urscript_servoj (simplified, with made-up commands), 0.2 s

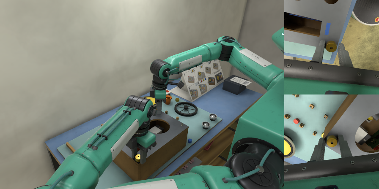R joints 102 19 -98 98 -80 85 -149, 551 -7 143, 0 0 -100, -72 69 0, 31. L joints 105 64 -97 135 98 -90 163, 403 262 143, 0 1 -100, -100 -5 0, 31. Torso joints 546. Base. Camera 15 618 716, 62 -59 -51, -69 -72 0
right: servoj([1.7815, 0.3353, -1.7077, 1.7079, -1.3885, 1.4789, -2.5949])
right: rq_move(182)
left: servoj([1.8269, 1.1208, -1.6979, 2.3579, 1.7180, -1.5707, 2.8485])
left: rq_move(184)
set_torso([0.546])
set_base([0.000, 0.000, 0.0000])

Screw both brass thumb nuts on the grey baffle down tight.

right: servoj([1.8028, 0.3313, -1.7308, 1.7048, -1.3687, 1.4625, -2.4175])
right: rq_move(254)
left: servoj([1.8179, 1.1216, -1.6836, 2.3566, 1.7198, -1.5775, 2.6648])
left: rq_move(255)
set_torso([0.545])
set_base([0.000, 0.000, 0.0004])
